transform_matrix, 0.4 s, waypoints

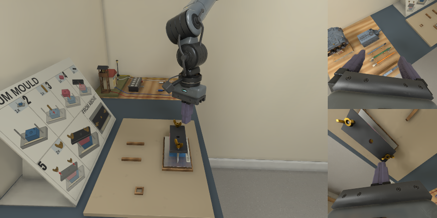R 331 -269 107, 0 0 -100, 79 -61 1, 0. L 358 389 248, 57 -35 -74, -64 -75 -14, 94. Base. Camera 396 308 432, 2 -89 -45, -100 -3 2
right matrix: 0.611 0.792 0.005 0.331 0.792 -0.611 -0.002 -0.269 0.001 0.005 -1.000 0.107; gripper: 0.000
left matrix: 0.508 -0.642 0.574 0.358 -0.554 -0.754 -0.352 0.389 0.659 -0.139 -0.739 0.248; gripper: 0.094
base: 0.000 0.000 0.000

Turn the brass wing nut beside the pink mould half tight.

right matrix: 0.611 0.792 0.005 0.354 0.792 -0.611 -0.001 -0.244 0.002 0.004 -1.000 0.107
left matrix: 0.508 -0.642 0.574 0.358 -0.555 -0.754 -0.353 0.389 0.659 -0.139 -0.739 0.248
